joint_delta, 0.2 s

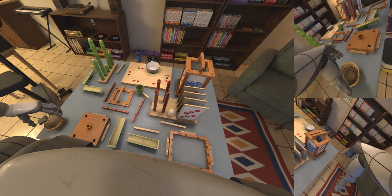R joints 8 93 29 128 96 -85 33, 472 -438 416, 0 0 -100, 99 17 0, 104, tips 9 -10 133, 25 112 135, 6 113 135, -11 113 131. L joints -49 54 50 118 106 -78 -52, 219 595 89, -4 -7 -100, -77 64 -2, 104, tips 8 12 132, 25 -114 134, 6 -115 135, -11 -116 130. Torso joints 691. Base. Head 12 55. Camera 122 15 599, 56 12 -82, 21 -98 0

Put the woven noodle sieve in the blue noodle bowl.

Rt500500500i500500500m500500500r500500500 L505494484497488507495500t500500500i500500500m500500500r500500500 B500500500 E500500
